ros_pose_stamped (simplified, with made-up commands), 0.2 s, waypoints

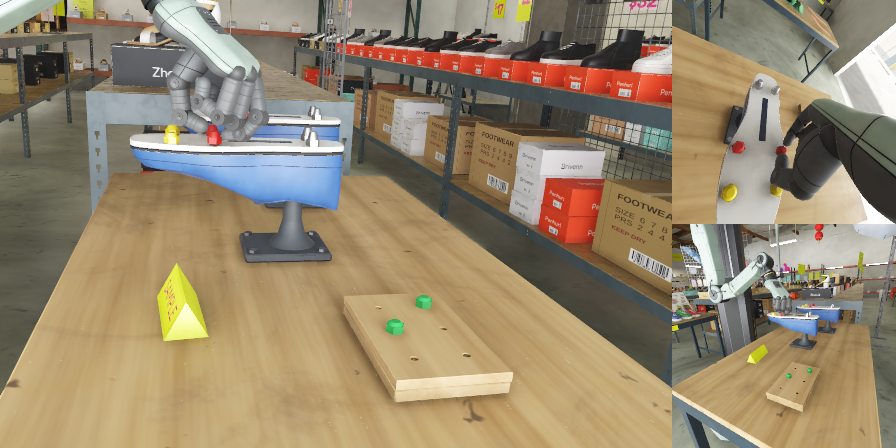R 210 387 164, -10 -10 -99, 74 66 -15, 8, tips 23 38 128, 23 76 131, 8 53 80, -13 50 72. Base. Camera 932 64 297, -77 56 -29, 57 82 6
pose: {position: {x: 0.2104, y: 0.3873, z: 0.1644}, orientation: {x: -0.408, y: -0.910, z: 0.069, w: 0.027}}
gripper: {position: 0.0076}
thumb: {thumb_x: 0.0231, thumb_y: 0.0375, thumb_z: 0.1285}
index: {index_x: 0.0235, index_y: 0.0756, index_z: 0.1307}
middle: {middle_x: 0.0081, middle_y: 0.0529, middle_z: 0.0802}
ring: {ring_x: -0.0134, ring_y: 0.0500, ring_z: 0.0716}
base: {forward: 0.0000, left: 0.0000, turn_left: 0.000}

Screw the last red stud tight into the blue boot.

pose: {position: {x: 0.2114, y: 0.3893, z: 0.1653}, orientation: {x: -0.260, y: -0.963, z: 0.068, w: 0.015}}
gripper: {position: 0.0086}
thumb: {thumb_x: 0.0228, thumb_y: 0.0365, thumb_z: 0.1285}
index: {index_x: 0.0238, index_y: 0.0760, index_z: 0.1306}
middle: {middle_x: 0.0081, middle_y: 0.0529, middle_z: 0.0872}
ring: {ring_x: -0.0134, ring_y: 0.0490, ring_z: 0.0776}
